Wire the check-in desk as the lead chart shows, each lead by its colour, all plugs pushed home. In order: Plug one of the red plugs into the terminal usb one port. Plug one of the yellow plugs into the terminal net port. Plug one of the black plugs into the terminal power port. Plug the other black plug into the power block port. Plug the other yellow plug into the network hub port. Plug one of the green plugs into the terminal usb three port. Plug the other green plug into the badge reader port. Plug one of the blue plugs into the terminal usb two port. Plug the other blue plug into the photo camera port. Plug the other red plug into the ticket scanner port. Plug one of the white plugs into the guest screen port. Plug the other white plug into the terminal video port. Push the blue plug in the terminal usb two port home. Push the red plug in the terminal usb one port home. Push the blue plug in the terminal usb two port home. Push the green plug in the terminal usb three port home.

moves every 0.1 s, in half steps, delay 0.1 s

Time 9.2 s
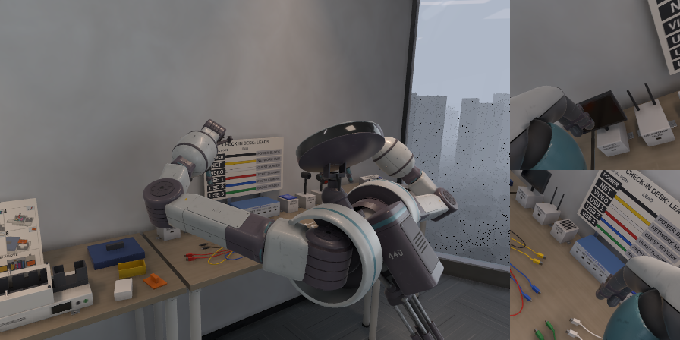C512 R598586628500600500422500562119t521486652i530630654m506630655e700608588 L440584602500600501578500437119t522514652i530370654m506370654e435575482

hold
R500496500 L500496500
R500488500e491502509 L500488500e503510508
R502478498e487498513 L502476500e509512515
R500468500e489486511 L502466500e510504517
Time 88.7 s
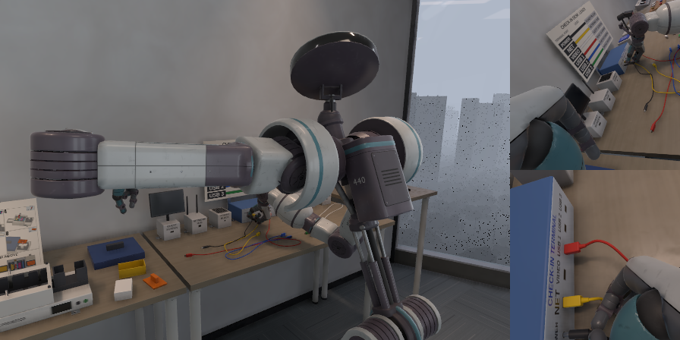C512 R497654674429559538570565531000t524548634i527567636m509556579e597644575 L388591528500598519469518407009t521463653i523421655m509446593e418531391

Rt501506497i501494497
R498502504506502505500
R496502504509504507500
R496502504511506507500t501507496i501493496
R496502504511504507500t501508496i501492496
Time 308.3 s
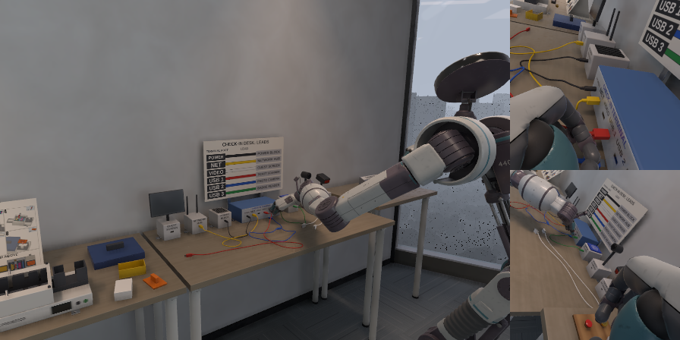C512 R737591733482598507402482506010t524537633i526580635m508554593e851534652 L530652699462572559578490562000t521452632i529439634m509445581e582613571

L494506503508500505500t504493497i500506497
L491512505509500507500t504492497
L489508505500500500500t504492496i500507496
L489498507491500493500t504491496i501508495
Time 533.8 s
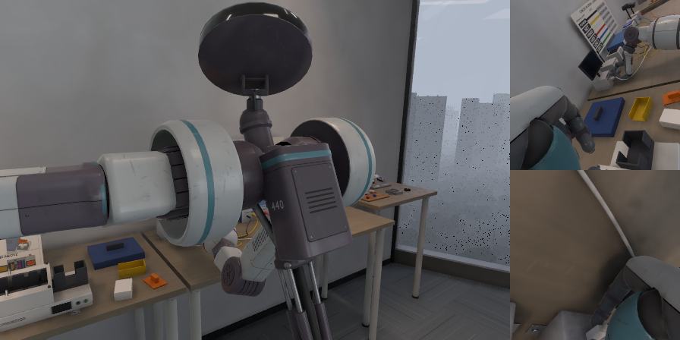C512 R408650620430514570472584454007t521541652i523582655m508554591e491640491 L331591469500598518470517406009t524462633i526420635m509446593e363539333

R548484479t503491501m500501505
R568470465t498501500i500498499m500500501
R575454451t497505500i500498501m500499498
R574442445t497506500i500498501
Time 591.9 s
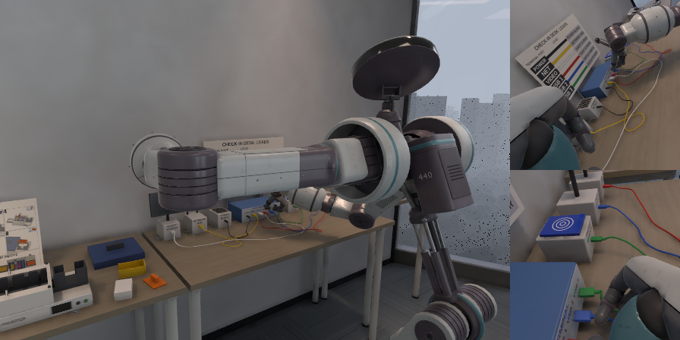C512 R526646694452577542585529545006t524540633i526577635m509555593e627624609 L436591540500598518469517406009t524462633i526420635m509446593e468539404

R518506518500502498500
R511504513
R505502507
hold
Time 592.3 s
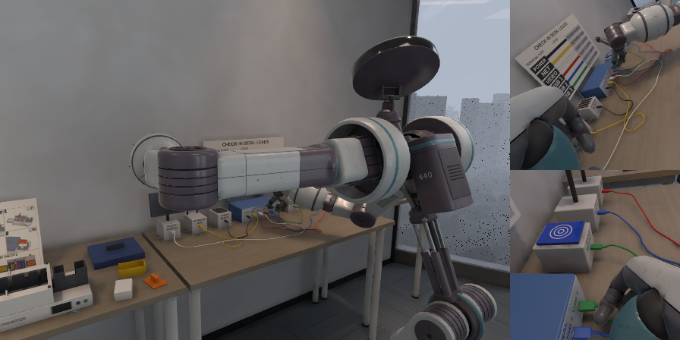C512 R529647697453577542585528544006t524540633i526577635m509555593e629624610 L436591540500598518469517406009t524462633i526420635m509446593e468539404

hold
hold
R500504500500498500500
R500510500500496502500
R502518502500494504500
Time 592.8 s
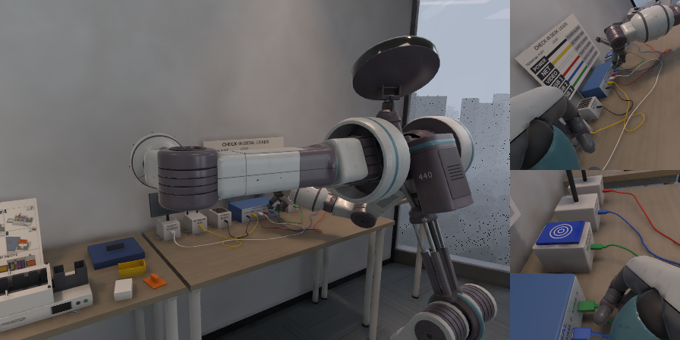C512 R529648697452577542585528545006t524540633i526577635m509555593e630624610 L436591540500598518469517406009t524462633i526420635m509446593e468539404

R504522504498492504500
R502524504498492504500
R500522502
R500518502
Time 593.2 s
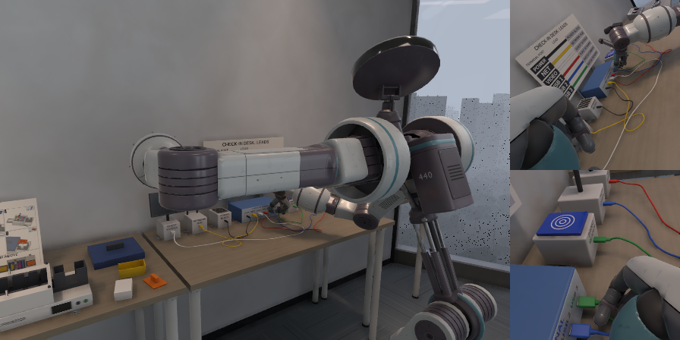C512 R530653698449577538582530549006t524540633i526576635m509555593e632626609 L436591540500598518469517406009t524462633i526420635m509446593e468539404

R498512504
Re506498505
hold
hold
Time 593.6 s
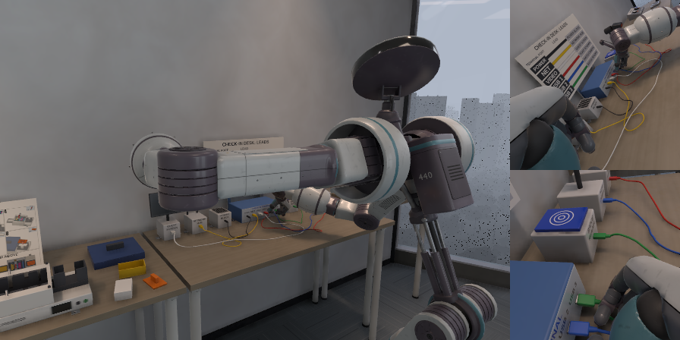C512 R529654698449577539582530549005t524540633i526576635m509555593e632626609 L436591540500598518469517406009t524462633i526420635m509446593e468539404

R500502502
Rt500501500i500499501
Rt500504500i501496501
Ri501495500
Rt500504500i501495500
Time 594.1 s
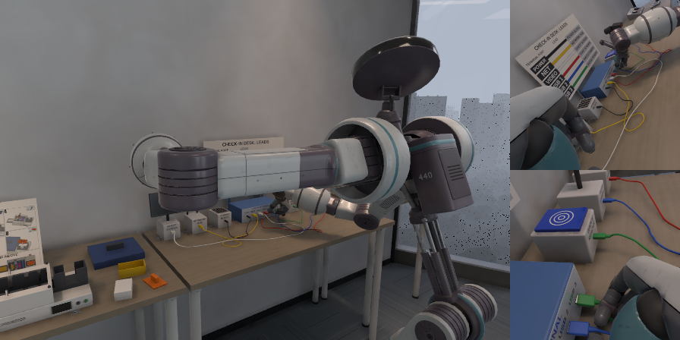C512 R529654698449577539582530549004t524541633i527575636m509555593e633626610 L436591540500598518469517406009t524462633i526420635m509446593e468539404

Rt499504500i500495500
Ri500495500
Rt500504500i500501500
Rt501504500
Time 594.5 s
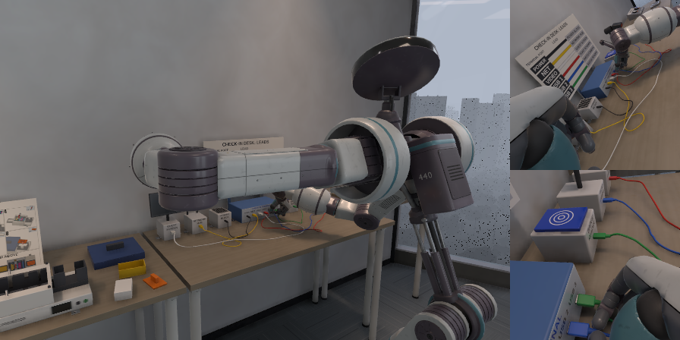C512 R530654698449577539582530549000t524546634i527568636m509555593e633626610 L436591540500598518469517406009t524462633i526420635m509446593e468539404

Rt501504500
Rt500504500
Rt500501499i500499500
Rt500502498i500496499m500499497
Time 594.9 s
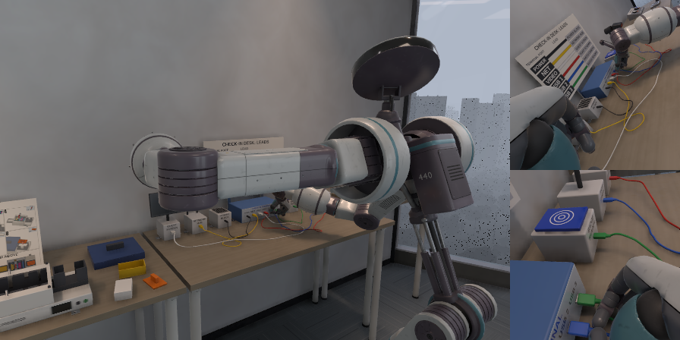C512 R529654698449577539582530549000t524550634i527570635m509555593e633626610 L436591540500598518469517406009t524462633i526420635m509446593e468539404

Rt501503497i501495498m500499496
Ri501495498
Rt501505497i501495498m500500496
Rt501506497m500500496
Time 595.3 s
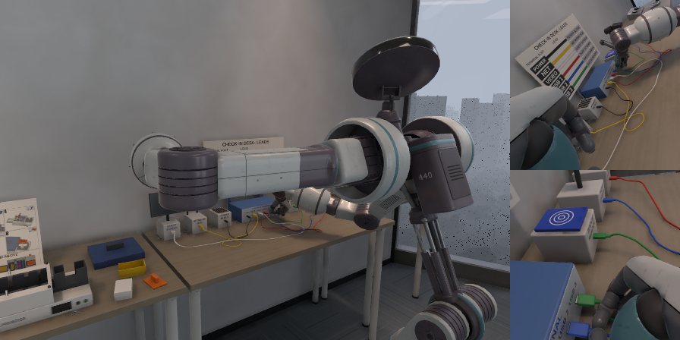C512 R529654698449577539582530549000t524549633i528568635m509554589e633626610 L436591540500598518469517406009t524462633i526420635m509446593e468539404

Ri501494497m500500496
Rt501507497m500500496
Rt501508496i501493496
R498502502m500501499
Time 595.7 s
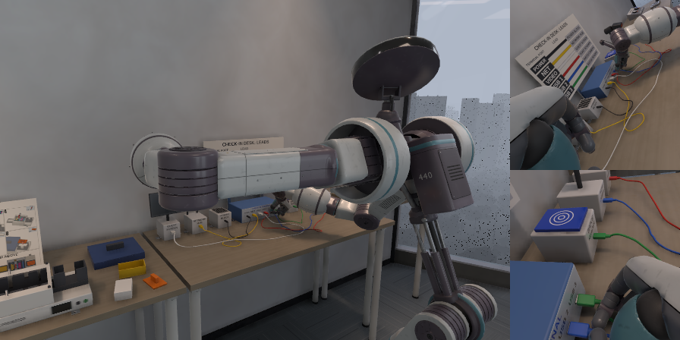C512 R529654698449577539582530549000t524549633i527568635m509554584e633626610 L436591540500598518469517406009t524462633i526420635m509446593e468539404

R496502502t501509496i501492496
R496500504t501509495m500500501
R496500504t502510495i502491495
hold
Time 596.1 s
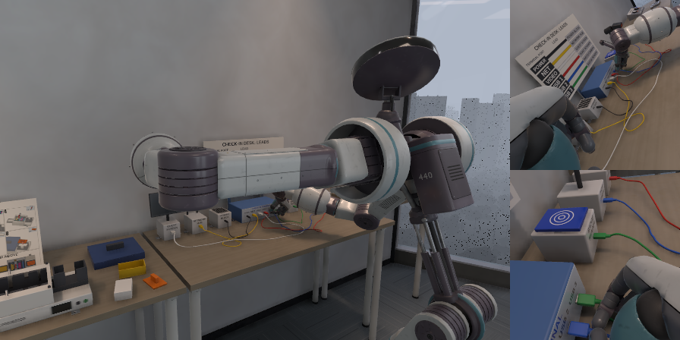C512 R529654698449577539582530549000t524549633i527568635m509555583e633626610 L436591540500598518469517406009t524462633i526420635m509446593e468539404

R495502506t502511494i502490494
R493500507
R493500507t502512494i502489494
R493500509
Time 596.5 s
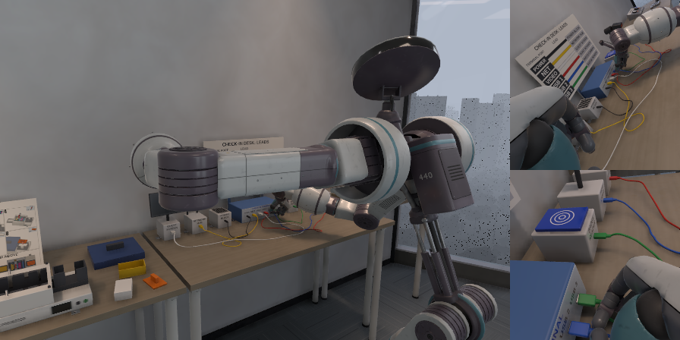C512 R529654698449577539582530549000t523549633i527569635m509554584e632625610 L436591540500598518469517406009t524462633i526420635m509446593e468539404

R493502511t503513493i503488493m500501499
hold
R491500511t503514492i502486492m500501498
R488500515
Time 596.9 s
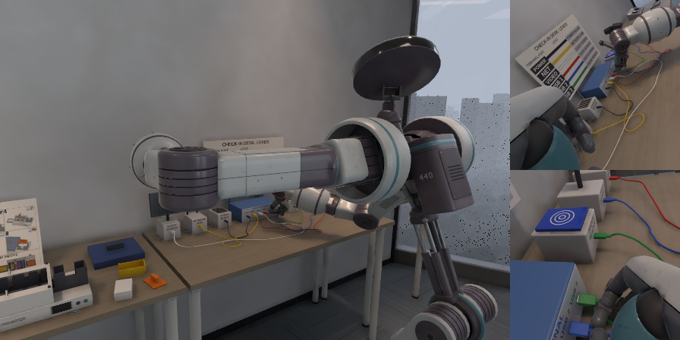C512 R529654698449577539582530548000t524549633i530569636m509555583e632625610 L436590540500598518469518407009t524462633i526420635m509446593e468539404

R500504502500500500500
R500506500500498500500t504515491i503485491
Rt504516491i503484491m500500499
hold
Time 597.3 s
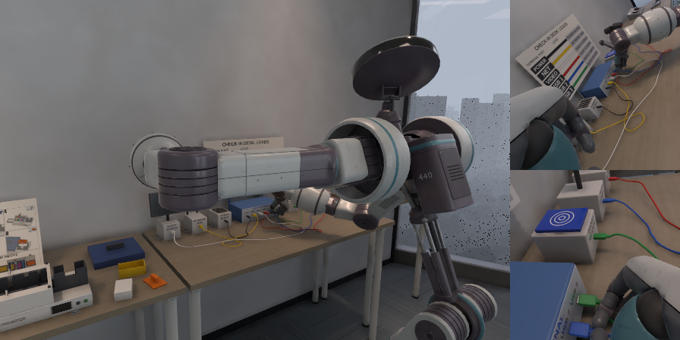C512 R529654698449577539582530548000t523549633i528569636m509555582e632626609 L436591540500598518469517406009t524462633i526420635m509446593e468539404

Rt503517490i502483489m500500499
Rt503518489m500500499
R496500502i502482488
R498500500t503512493i502488492m500499502
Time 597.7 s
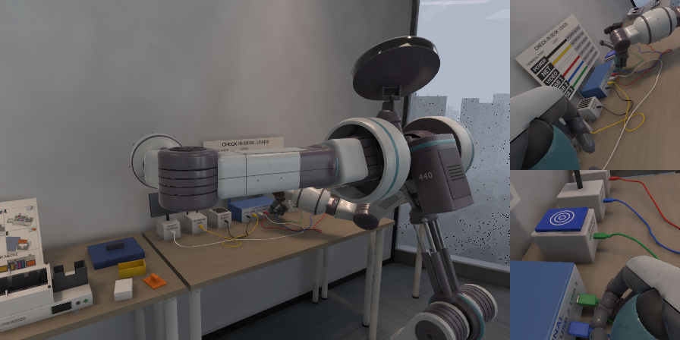C512 R529654698449577539582530549000t523549634i528568636m509555581e632626609 L436591540500598518469517406009t524462633i526420635m509446593e468539404

R500500496t502500498i500500497m500500507
R500500496t500491501i497508499m500500507
R501500494t500490501i496509500m500500508
R501498494t500491500i497510501m500500506
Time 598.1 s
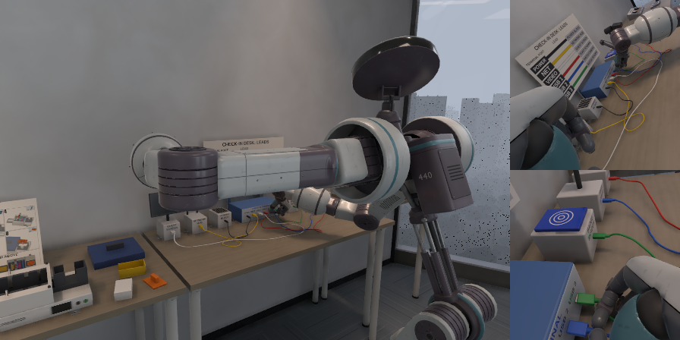C512 R529654697449577539582530549001t524543634i527573635m509555588e633626609 L436591540500598518469517406009t524462633i526420635m509446593e468539404

R503496494i498507501m500499505
R502490496t500499499i498505500m500500502
R502484498m500500501
R506474499
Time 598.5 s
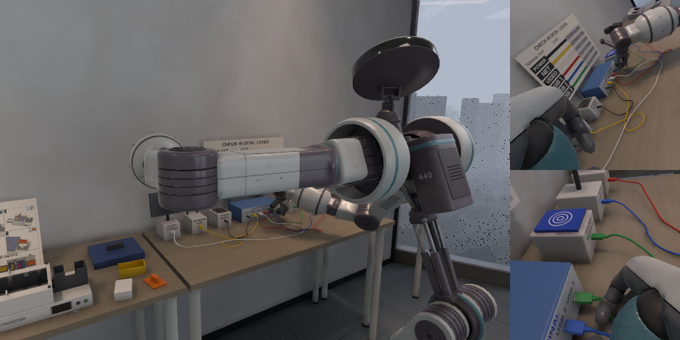C512 R530652696449577539582530549008t524539633i526580635m509554593e633626609 L436591540500598518469517406009t524462633i526420635m509446593e468539404

R512466501498500502500i500498500
R523472512498504504500i500497500e515492512
R532484523498506504500e519492512
R530498525496506504500i500498500e517498508
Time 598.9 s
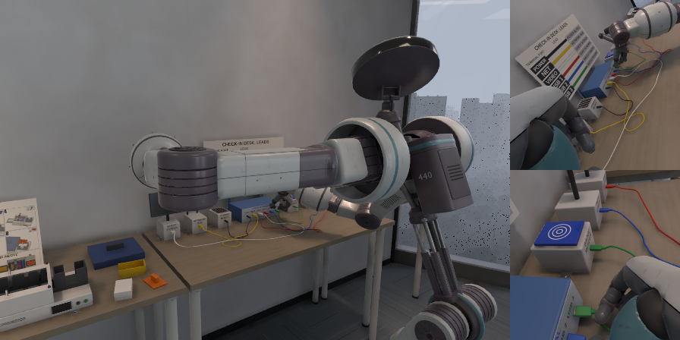C512 R533646698448576539582532547007t524539633i526578635m509555593e635625610 L436591540500598518469517406009t524462633i526420635m509446593e468539404

R522504522498504504500e512500503
R515506516
R509502509
hold
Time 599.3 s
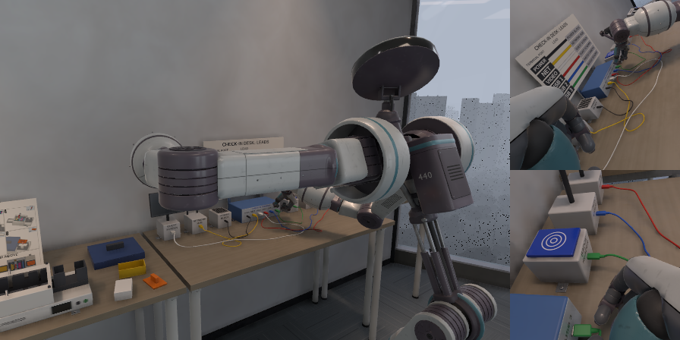C512 R538647702447576539583534545006t524539633i526577635m509555593e638625612 L436591540500598518469517406009t524462633i526420635m509446593e468539404

R502500502
hold
hold
R500506500498498502500
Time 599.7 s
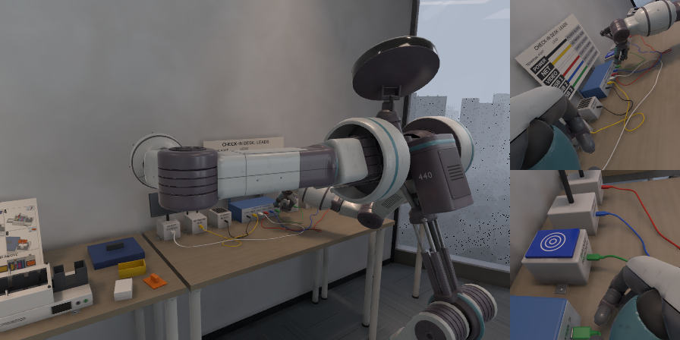C512 R538647702447576539583534545006t524539633i526577635m509555593e638625612 L436591540500598518469517406009t524462633i526420635m509446593e468539404

R500512500498496502500
R502520502498494504500
R502526502495492506500
R502526502
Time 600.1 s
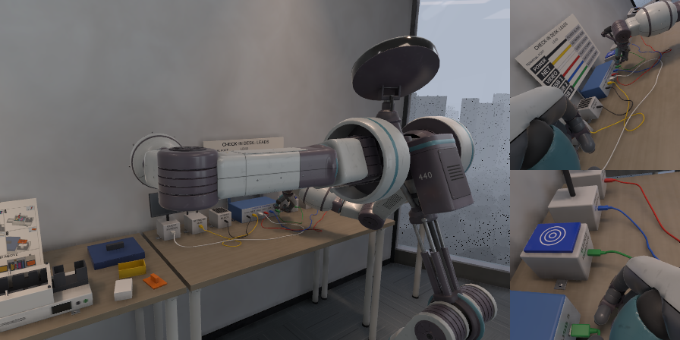C512 R538650703445575536580537547006t524539633i526577635m509555593e639626611 L436591540500598518469517406009t524462633i526420635m509446593e468539404

R500524502498496502500
R498516502
R500510502
R500504502
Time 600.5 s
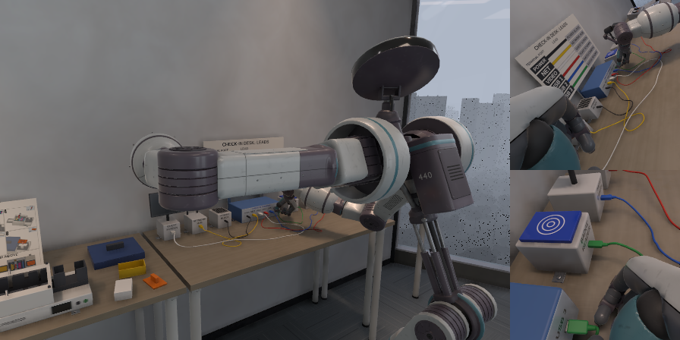C512 R538655703443575533578539548006t524539633i526577635m509555593e641627610 L436591540500598518469517406009t524462633i526420635m509446593e468539404

hold
R500500500
hold
Rt500501500i500498500
Rt500504500i501495500
hold
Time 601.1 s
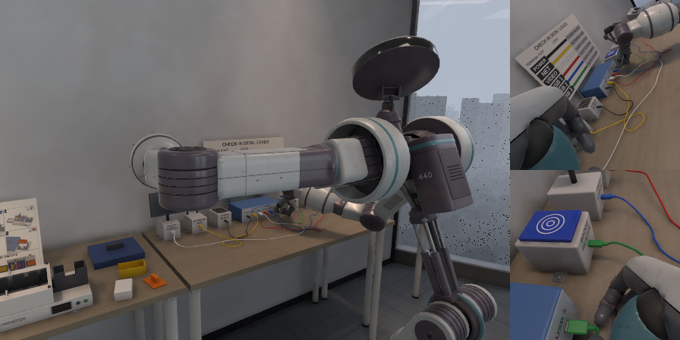C512 R538655703443575533579539548005t524540633i526576635m509555593e641627610 L436591540500598518469517406009t524462633i526420635m509446593e468539404

Rt500504500i501495500
Rt500503500i500495500
Rt500503500i500495500
Rt500504500i500501500
